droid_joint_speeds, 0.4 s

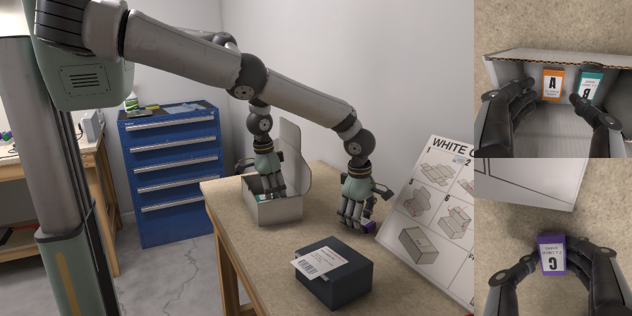R joints 72 0 -138 17 -44 34 -72, 706 -200 881, 9 5 -99, -90 -41 -11, 36, tips 0 -28 144, 23 26 147, 0 26 147, -23 26 147. L joints 81 -1 -116 79 -61 -11 82, 496 -44 924, 12 0 -99, -1 100 0, 52, tips 0 36 145, 23 -38 147, 0 -34 147, -23 -36 147. Torso joints 920. Base. Camera 252 -929 1367, 15 93 -33, 98 -18 -7

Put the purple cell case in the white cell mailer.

[0.38, 0.38, 0.51, 0.82, -0.33, -0.53, -0.13, 0.83, 0.000, 0.000, 0.000, 0.000, 0.000, 0.000, 0.000, 0.000, 0.000, 0.000, 0.000, 0.000, 0.30, 0.17, 0.17, 0.40, -0.19, 0.13, 0.18, 0.61, 0.000, -0.006, 0.000, 0.000, 0.006, 0.000, 0.000, 0.009, 0.000, 0.000, 0.007, 0.000, -0.002, 0.000, 0.000, 0.000]
